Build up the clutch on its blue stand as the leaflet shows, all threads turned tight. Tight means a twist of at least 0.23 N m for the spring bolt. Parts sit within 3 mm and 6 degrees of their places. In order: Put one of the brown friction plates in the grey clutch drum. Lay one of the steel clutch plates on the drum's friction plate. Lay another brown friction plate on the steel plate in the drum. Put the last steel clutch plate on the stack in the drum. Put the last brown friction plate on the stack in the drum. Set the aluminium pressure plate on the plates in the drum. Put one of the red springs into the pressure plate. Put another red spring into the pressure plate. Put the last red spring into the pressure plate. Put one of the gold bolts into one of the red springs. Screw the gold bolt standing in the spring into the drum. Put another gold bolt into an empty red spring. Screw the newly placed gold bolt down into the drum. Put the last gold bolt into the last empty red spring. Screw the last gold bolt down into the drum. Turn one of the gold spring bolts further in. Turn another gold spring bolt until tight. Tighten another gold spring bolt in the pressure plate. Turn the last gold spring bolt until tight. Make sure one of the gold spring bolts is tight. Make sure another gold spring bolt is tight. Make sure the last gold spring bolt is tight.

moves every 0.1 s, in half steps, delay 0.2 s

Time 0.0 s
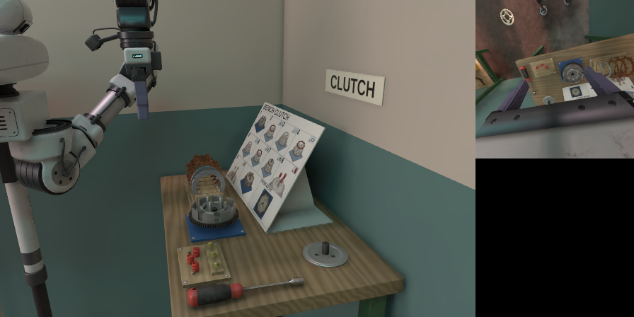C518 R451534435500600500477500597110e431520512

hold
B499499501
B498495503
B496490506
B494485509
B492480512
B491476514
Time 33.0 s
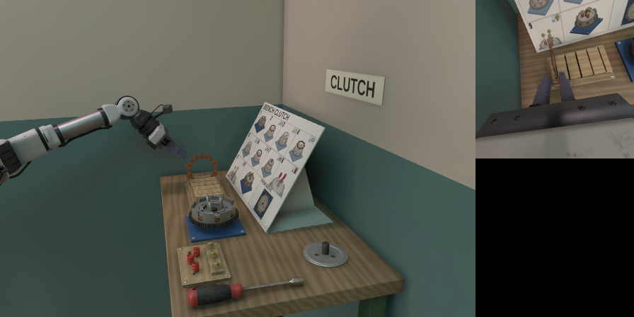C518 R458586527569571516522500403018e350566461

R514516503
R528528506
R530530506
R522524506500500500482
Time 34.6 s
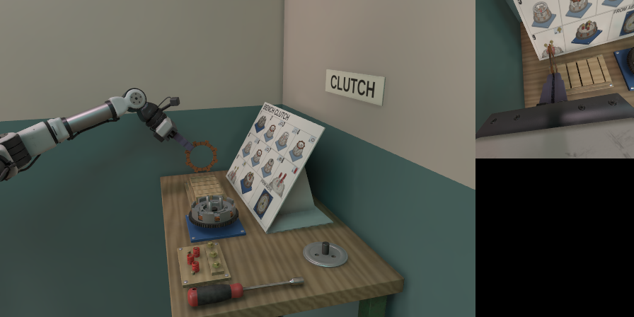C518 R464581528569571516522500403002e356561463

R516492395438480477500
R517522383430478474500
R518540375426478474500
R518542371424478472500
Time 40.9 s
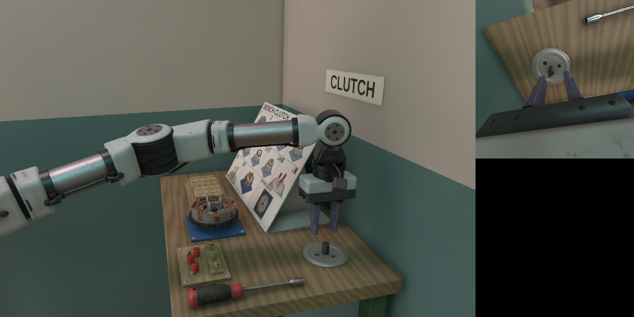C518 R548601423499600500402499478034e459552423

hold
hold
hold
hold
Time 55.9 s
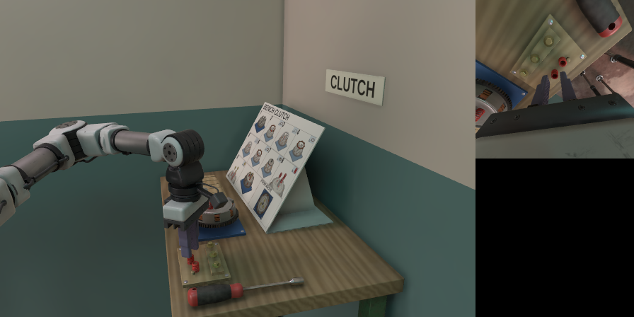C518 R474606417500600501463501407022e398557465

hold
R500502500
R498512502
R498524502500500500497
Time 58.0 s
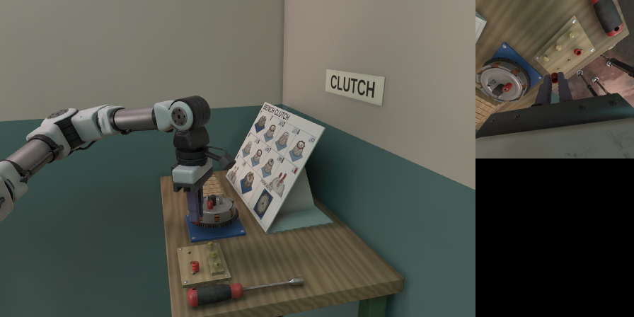C518 R477591427501600500473500404014e395547464

R539498613502480500500
R533510595502482500500
R525520570502486498500
R513526539502492498500
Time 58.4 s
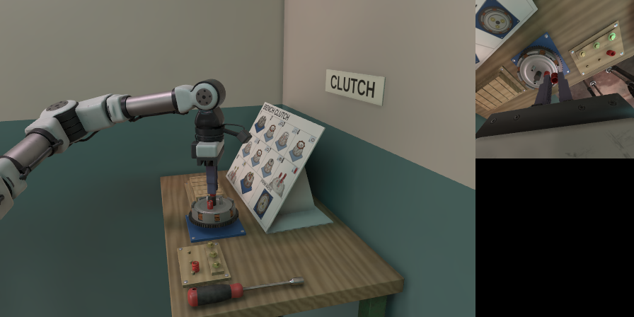C518 R485585450500600500489500401014e397544463

R505526514
R502516500500500500500
hold
hold
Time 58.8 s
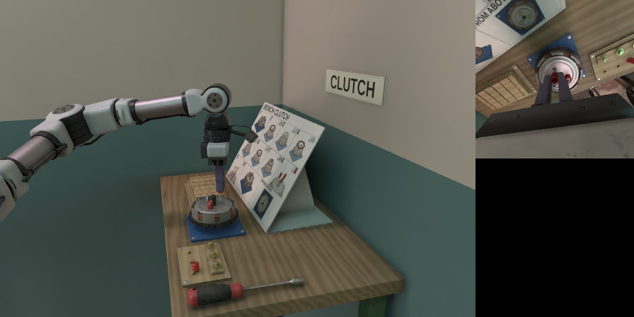C518 R489589463501600501497501400014e399546463

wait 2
R500504500
R500508500
R500514500
R500516500
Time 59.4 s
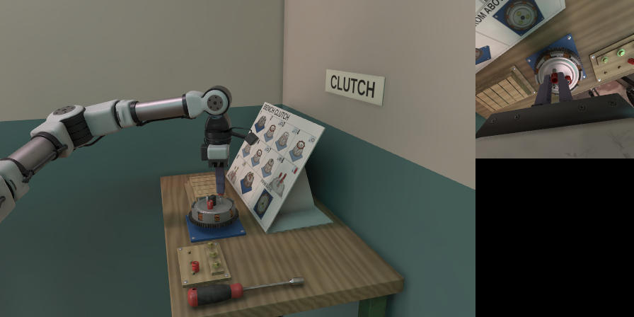C518 R490591463501600501497501400014e399547463

hold
hold
hold
R500510500
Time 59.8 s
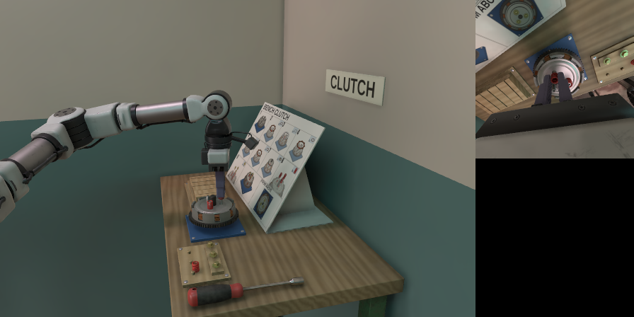C518 R490593463501600500497500400014e399548464

R500520500
R500520500
R500512500500500500510
R500504500500500500508
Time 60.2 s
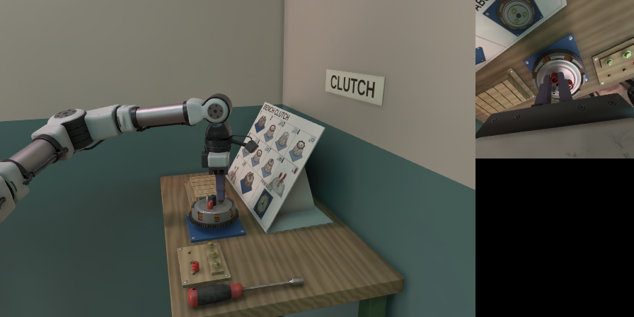C518 R490595463501600501497501400014e399549464

hold
hold
hold
hold
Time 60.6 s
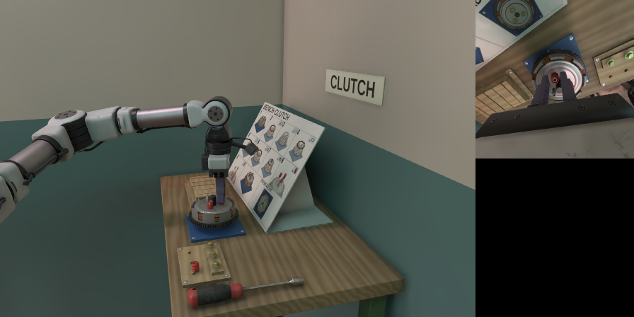C518 R490597463501600500497501400022e399550464

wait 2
R500482500
R500464496
R496466480500508500500
R489480457500518500500
R482492428500528500500
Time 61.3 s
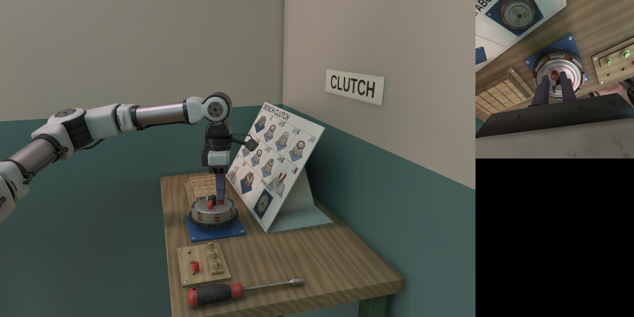C518 R490594463501600500497500400022e399548463

R477498404500536500500
R475506390500544500500
R473512384500546502500
R473520384500546502500
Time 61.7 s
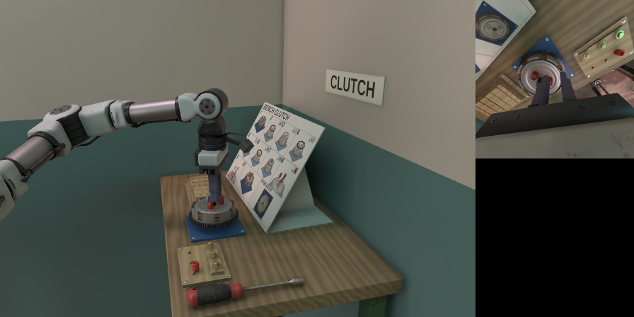C518 R487591451501600501482501402022e397546463

R473528386500546500500
R476542396498544500500
R479554410498542502500
R487556439498534502500
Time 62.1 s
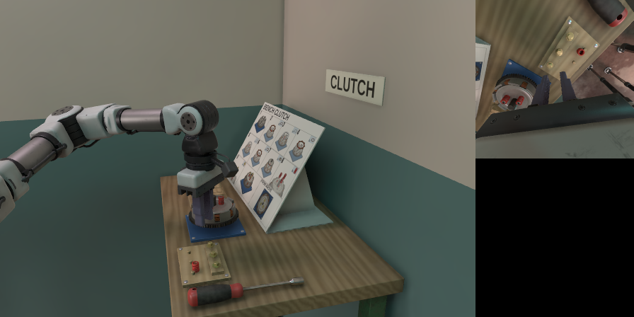C518 R481595424501600502447502415022e399547463

R493550467498524500500
R497530488498512500500
R498512498500504500500
R500502500
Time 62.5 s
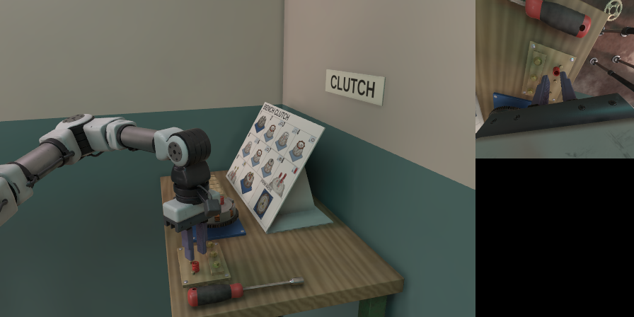C518 R478605411500600501429501430022e404553464

hold
hold
hold
R500510500
R498520500500500500497
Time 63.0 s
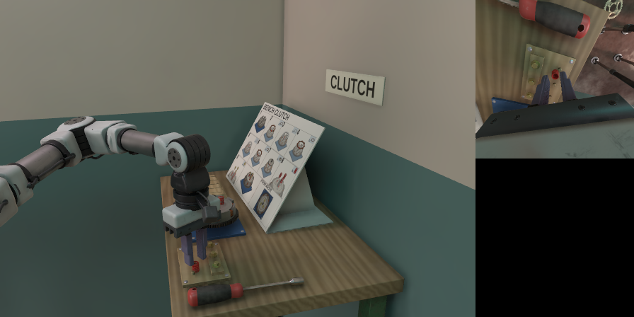C518 R478607410500600501426501432022e404553464

R498520500
R500510500
R500504500
R500502500500500500481
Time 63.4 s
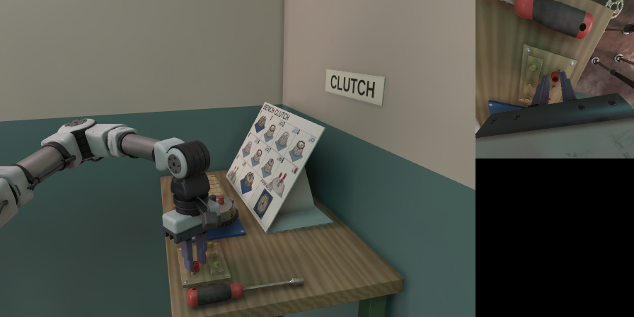C518 R477610410500600501426501432022e404555464

hold
hold
hold
R500496500
R500476500e500496500
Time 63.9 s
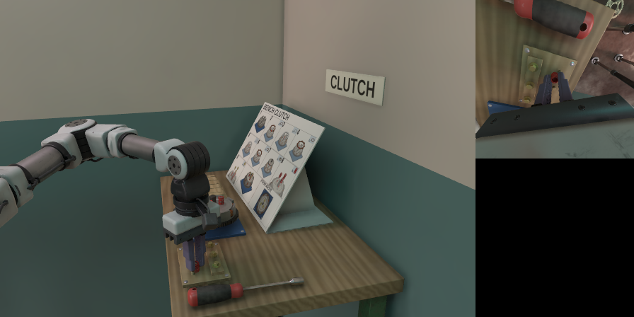C518 R477611410500600501426501432014e404555464

R502450504
R502426522
R502412548
R506418583
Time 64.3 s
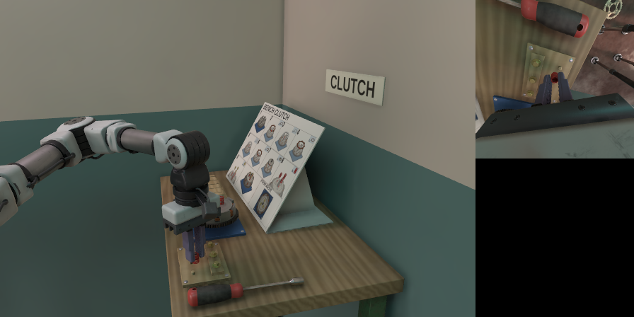C518 R478606410501600501426501432014e404554464

R508436609
R508458627e452468500
R508472633e458472499
R507486635e474488500
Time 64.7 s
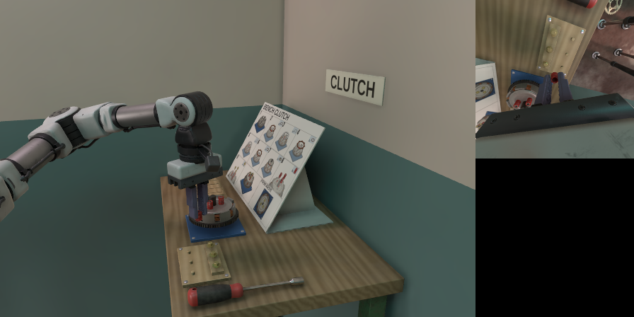C518 R479588429500600500426500432014e397548464

R508498631e488506503
R507510613e492516505
R505520585e502516504
R504526546e500516504
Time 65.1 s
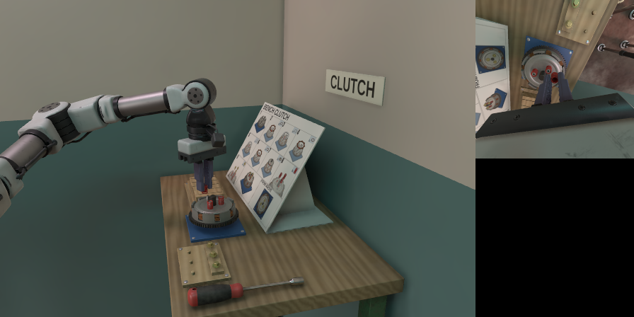C518 R480585457500600500426500432014e391545464

R503524516
R502516500
hold
hold
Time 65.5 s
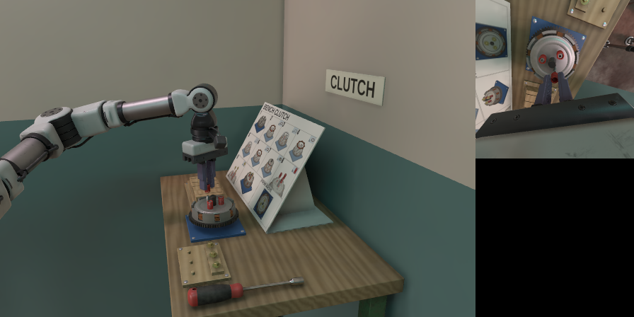C518 R481590466500600501426501432014e391548465

hold
R500504500
R500510500
R500514500
R500516498
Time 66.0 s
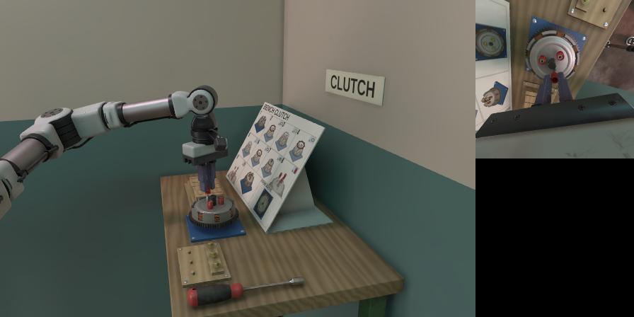C518 R481591466500600501426501432014e391548465

hold
R500504500
hold
hold
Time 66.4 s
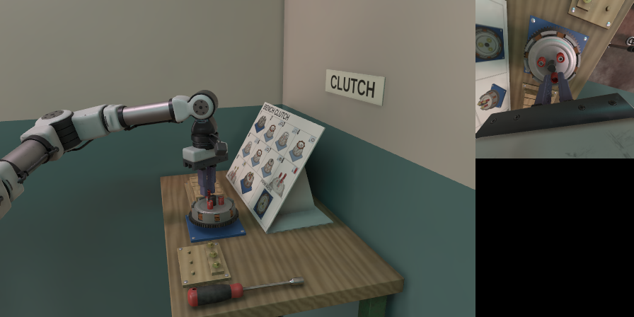C518 R481593466500600501426501432014e391550465

R500510500
R500518500
R500518500
R500512500500500500510
R500506500500500500508
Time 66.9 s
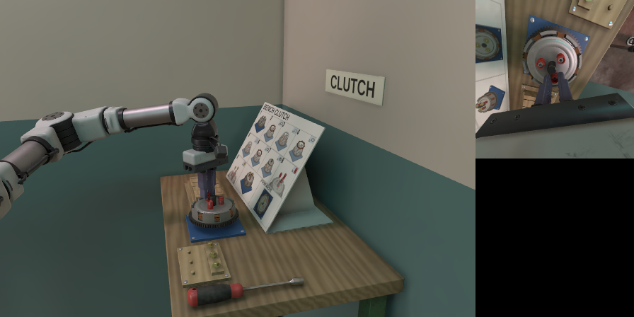C518 R481595465500600501426501432014e391551465

hold
hold
hold
hold
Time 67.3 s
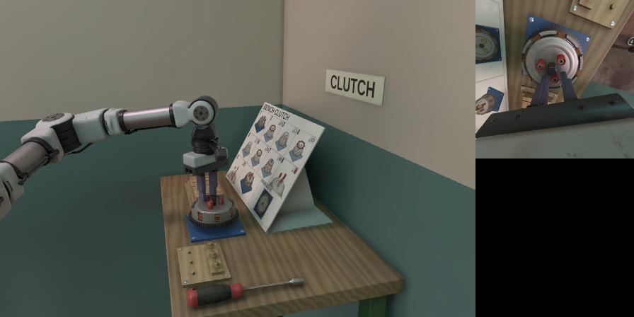C518 R481597466500600501426501432024e391551466

hold
hold
R500480500
R500464496
R502464478500508500500
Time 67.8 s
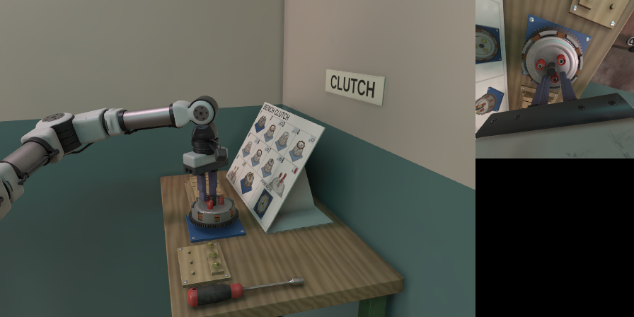C518 R481597466500600501426501432022e391551466

R504480452498518500500
R508494420500528500500
R510506396500536500500
R511522383500542500500
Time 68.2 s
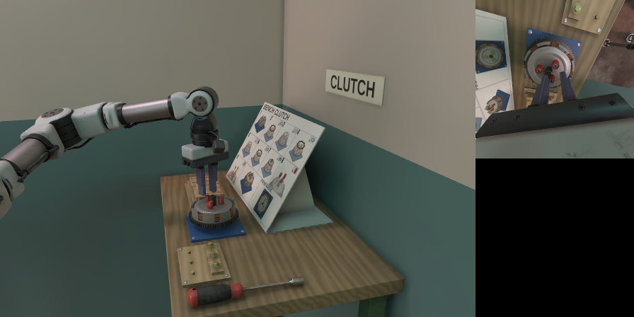C518 R481591459501600500421501439022e392548465

R511540383498544502500
R507562406498542502500
R505574438498536500500
R502566470498520500500
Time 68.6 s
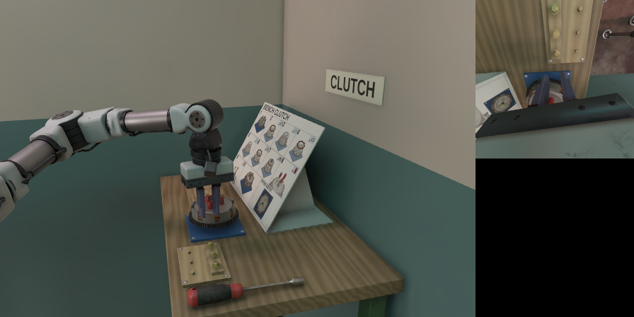C518 R484597435500600500406500465022e398550464

R501548490
R500526500500502500500
hold
hold
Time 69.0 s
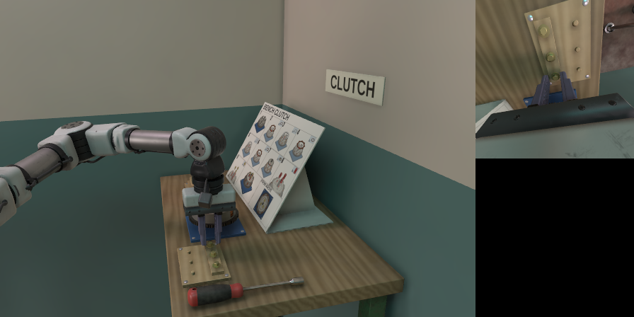C518 R484609429500600500403500477022e401557465

hold
R500500502500498500492
R498502502502498498478
hold
R500500500
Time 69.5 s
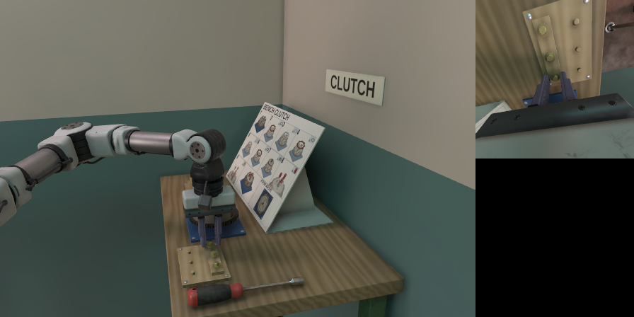C518 R484609429500600500403500478022e401557465

hold
hold
hold
R500496500
R500476500
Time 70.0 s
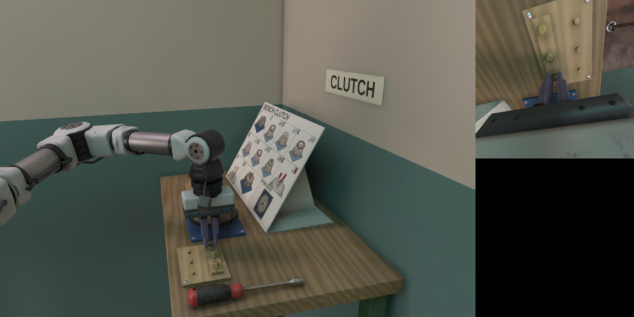C518 R484610430501600501403501477009e400557465

R500452504500498500500
R499426516500486500500
R497412532500474500500
R495414564500464500500
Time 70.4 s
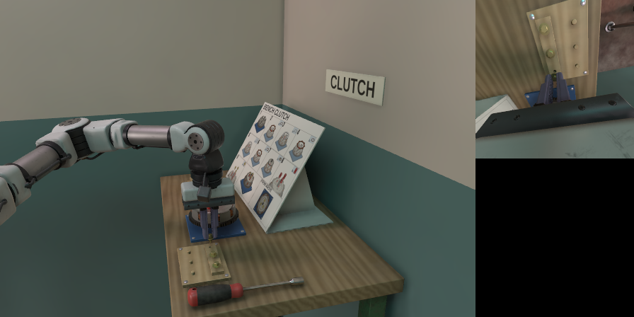C518 R484603430501600501403501476009e400555465

R491430592500460500500
R489454613498460500500
R489476617500460500500
R492500606500464500500
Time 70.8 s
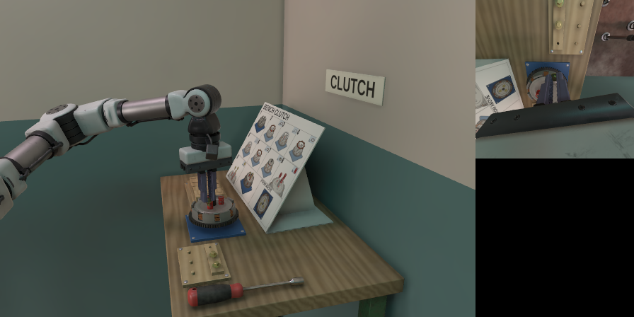C518 R483588442501600501411501455009e396546464

R494518580502472500500
R496528546502484500500
R499526516
R500518500
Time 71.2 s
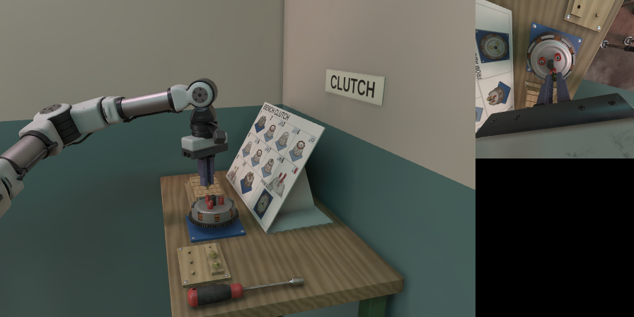C518 R481586464500600500425500434009e391546464

hold
hold
hold
R500504500
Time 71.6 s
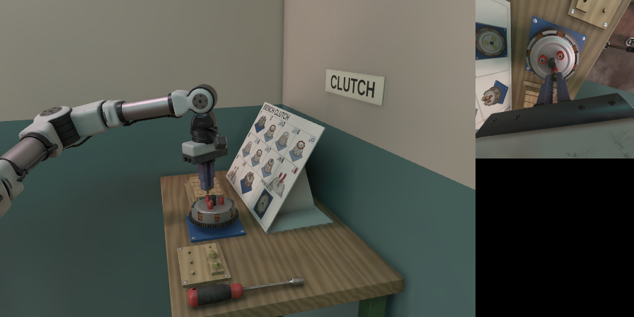C518 R481590466501600501427501432009e391547465

R500508500
R500512500
R500512500
hold
hold
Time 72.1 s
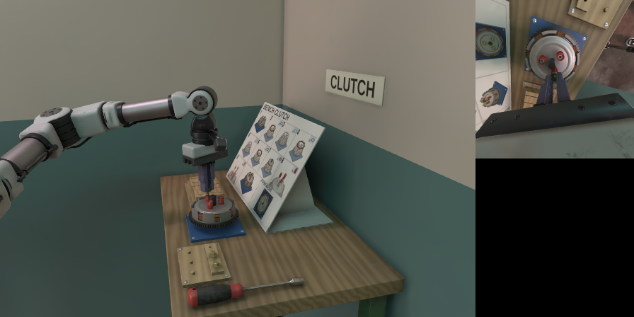C518 R481591466501600501427501432009e391548465

hold
R502504500
R502508500
R502508500
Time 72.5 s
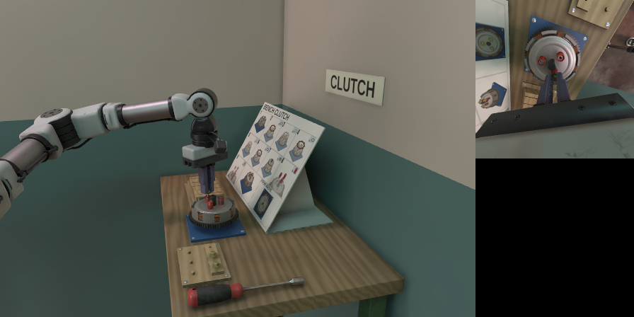C518 R481592466501600501427501432009e391549465

R500504500500500500516
hold
hold
hold
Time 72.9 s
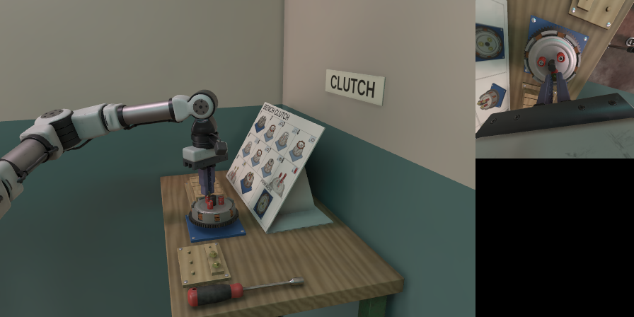C518 R481593466500600501427501432009e391549465

hold
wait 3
R500506500
R502512504500502500496
R499512514
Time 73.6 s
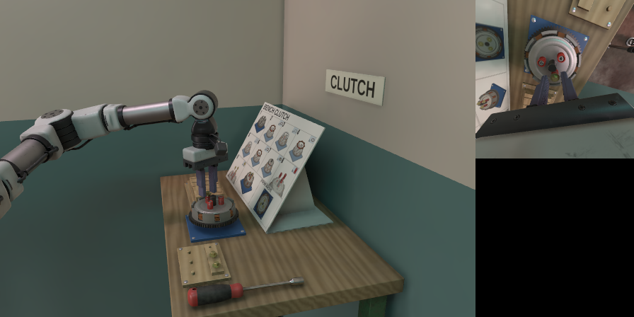C518 R481594466501600501427501432025e391549465

R494504520
R483500507
R481500490
R498500472
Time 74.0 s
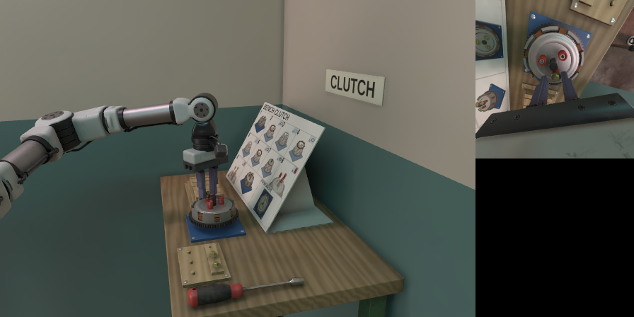C518 R481595467500600500426501433026e390550465

R521500468
R530498478
R524498504
R502500526
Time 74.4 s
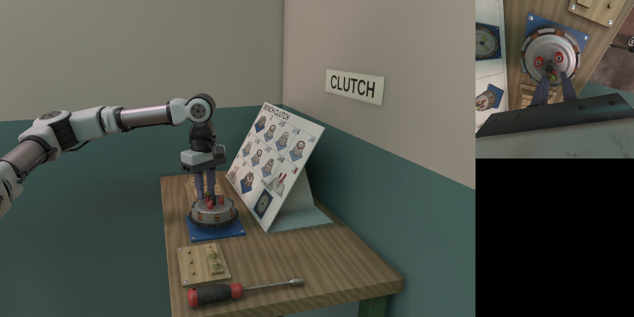C518 R481595465501600501427502432023e390550465

R479502534
R472500522
R476500496
R498500474
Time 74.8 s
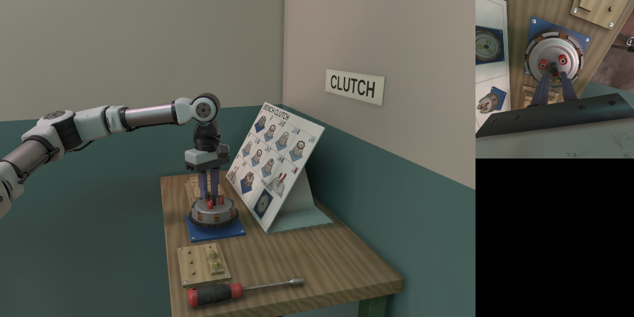C518 R481595466500600500426500433023e391550465

R519500467
R530500478
R524500502
R502500524
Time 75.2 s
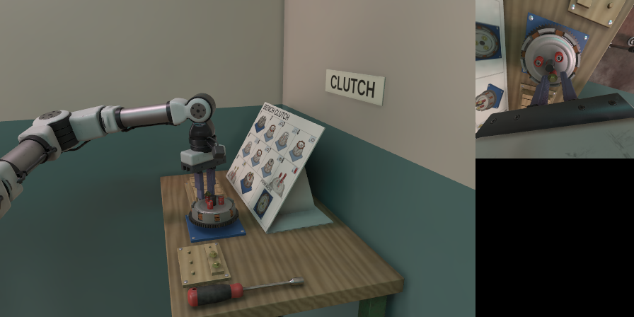C518 R480595465501600501427502432023e390550465

R479500534e480512504
R472500522e472508504
R476500498
R498500474
